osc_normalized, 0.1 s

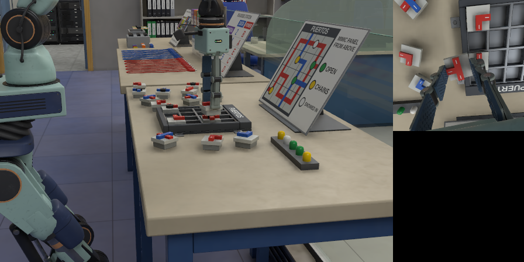R 444 -268 947, 0 0 -100, 9 100 0, 46. Base. Camera -114 -1401 1217, 40 88 -27, 91 -42 0

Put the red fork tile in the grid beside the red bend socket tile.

[0.011, 0.155, -0.004, -0.005, 0.012, -0.044, 0.49, 0.000, 0.000, 0.000]
